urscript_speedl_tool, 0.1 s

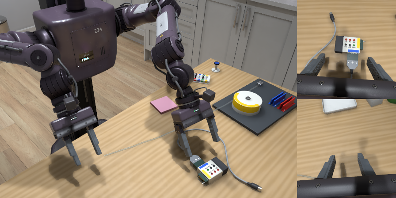R -164 558 487, 38 77 -52, -81 0 -59, 50. L 156 577 544, 32 82 -48, -83 0 -55, 96. Camera 646, 0 60 80, 100 0 0

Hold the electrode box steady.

speedl(in_tool([-0.016, 0.003, 0.024, 0.00, 0.00, 0.00]), a=5) # right
rq_move(139) # right
speedl(in_tool([-0.015, -0.002, 0.023, 0.00, 0.00, 0.00]), a=5) # left
rq_move(32) # left
